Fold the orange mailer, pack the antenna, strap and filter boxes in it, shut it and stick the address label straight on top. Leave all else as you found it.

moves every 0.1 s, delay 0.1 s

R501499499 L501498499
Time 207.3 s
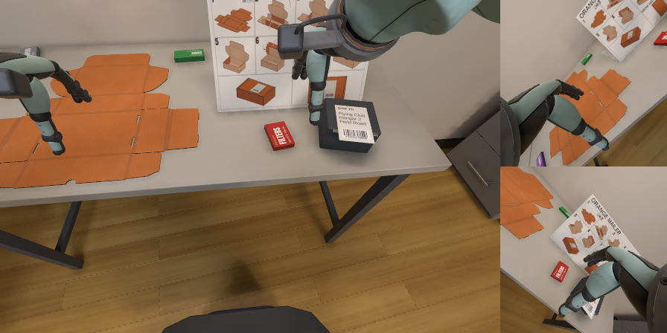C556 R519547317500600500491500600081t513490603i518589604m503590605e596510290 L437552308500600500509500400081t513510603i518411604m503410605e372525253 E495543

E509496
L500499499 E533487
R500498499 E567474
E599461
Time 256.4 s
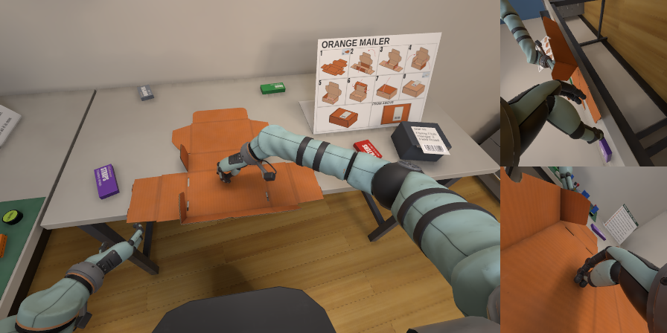C553 R482639345483598499402483496000t511550599i517533598m504535599e569585306 L421632298458557571414501448063t512498604i518423605m503423606e371577210 E492549

Rt498486506 Le524525471
Rt500497501i503502502m498504503 Le524522476
Rt502507495i500494499m499500502 Le515514486
Rt503511491i500492498m499498501
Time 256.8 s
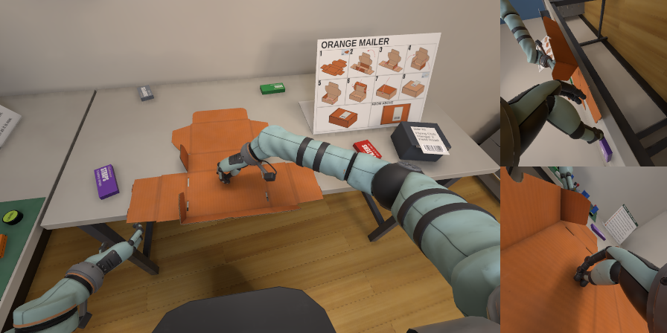C553 R482639345482598500402482496000t511551599i518535598m504536599e569585306 L421632298458556571414502448063t512498604i518423605m503423606e380587197 E492549

Ri500492497
Ri501493498
Rt505510494
Ri500494498m500500502 L501507501502500502500
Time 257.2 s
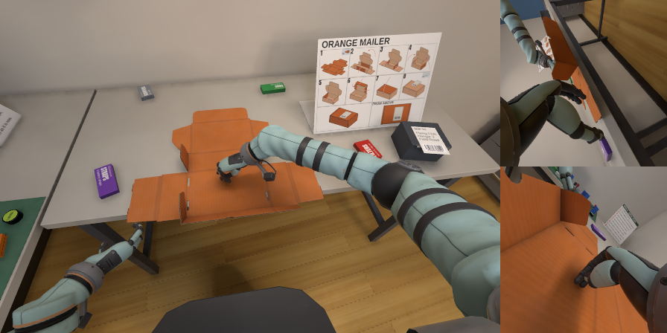C553 R482639344482598499402482496000t510552597i517531598m504534599e569584306 L421632298458556571414502448063t512498604i518423605m503423606e382588196 E492549

Rt505510494i500494498m500499501 L501520501506500504500
L502528501509500506500
Rt504504498i501498499m499502502 L502531501509500506500
Rt502497503i502502501m499504503 L502525505507500505500
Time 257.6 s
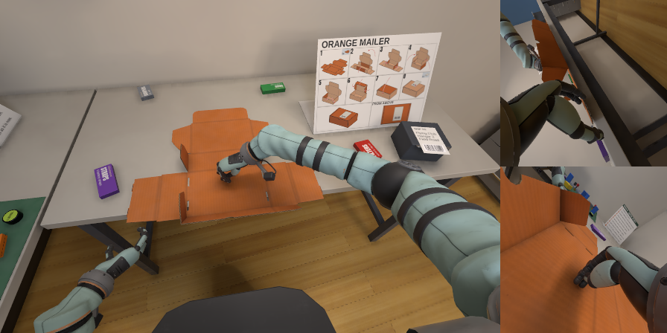C553 R482639344483598499402483496000t510551597i516531599m504534600e569584306 L421641299455546576414501448063t512498604i518423605m503423606e391596191 E492549

Rt501490507i503507503m499507504 L501516511504500503500
Rt501487507i503509503m498508504 L499507517502500502500
Rt500488504 L497502520
Rt500488504 L497497520500501500500
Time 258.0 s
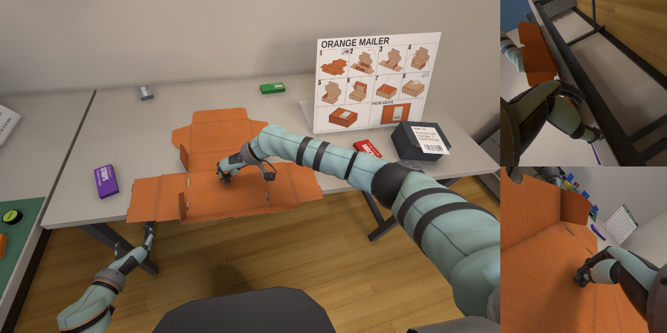C553 R482639344482598499402482496000t511550600i518534599m504535600e569584306 L421647304453539579414501449063t512498604i518423605m503423606e402604191 E492549

Rt502499500i501499501m499503503 L497491518500503498500
Rt504513491i499491497m500498501 L497482513499507497500
L497472507499512496500
Rt504511492i499493498 L498470505499515494500
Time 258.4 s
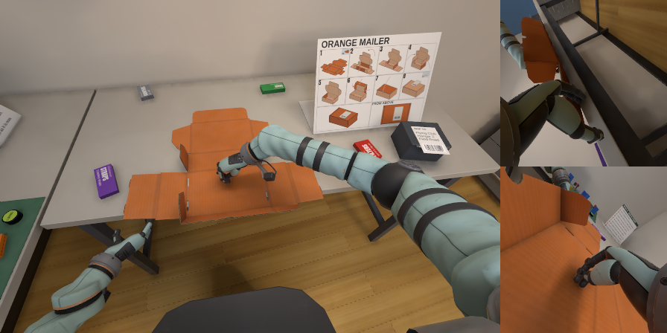C553 R482639344482598499402482496000t511553598i517532599m504534599e569584306 L420642310460541582411503455063t512498604i518423605m504423606e393602199 E492549

Ri500492497m500499501 L501474506497515493500
L503479507495515492500m500500499
Ri499493497m500499501 L505482507494516492500
Ri499493497 L505484507494516492500m499500499
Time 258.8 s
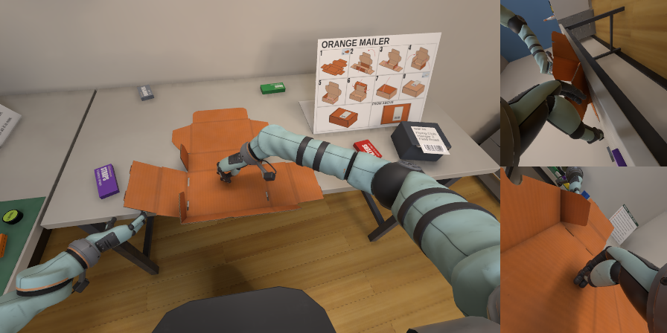C553 R482639344483598499402483496000t510553597i516531599m504534600e569584306 L421632312484548586403511476062t512498604i518423605m504424605e376586209 E492549

L505485507493515492500
Rt504503498i500498500m500502502 L506486507493515492500m499499500
Rt503495502i501504503m499505503 L506486508493515492500
Rt502488504i502509504m499507503 L507487509492514491500
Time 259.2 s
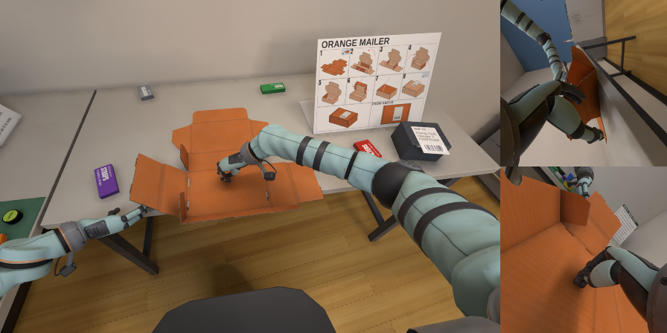C553 R482638344483598499402483496000t511551598i516531600m504534600e569584306 L424627315510556582402521497062t512498604i518423605m504424605e368573221 E492549

Rt501486505i502510505m499508504 L509489509491513491500
Ri502510504m498509504 L510490510490512491500m499499501
Rt500488505 L510491510488511491500
Rt500488506i503510503 L511492510487510490500
